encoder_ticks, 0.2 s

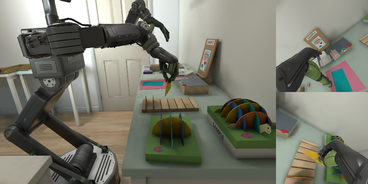R joints 93 43 -89 93 -123 78 -110, 600 -223 135, 1 0 -100, 96 -28 1, 0, tips 15 42 124, 23 54 125, 6 54 125, -9 41 58, -21 40 53. L joints 91 28 -57 88 57 -101 47, 575 134 285, 0 0 -100, -100 0 0, 96, tips 15 12 123, 21 -106 124, 4 -106 125, -13 -107 122, -28 -104 102. Torso joints 349. Camera 525 -885 312, -8 94 -33, 100 7 -7
3101,2533,1033,3102,649,2931,792,0,15,42,124,23,54,125,6,54,125,-9,41,58,-21,40,53,3080,2362,1401,3047,2698,899,2588,96,15,12,123,21,-106,124,4,-106,125,-13,-107,122,-28,-104,102,349

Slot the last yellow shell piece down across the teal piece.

3119,2530,1032,3096,639,3001,865,0,16,57,118,22,46,123,5,46,122,-10,42,57,-21,41,51,3080,2362,1401,3047,2698,899,2588,96,15,12,123,21,-106,124,4,-106,125,-13,-107,122,-28,-104,102,349
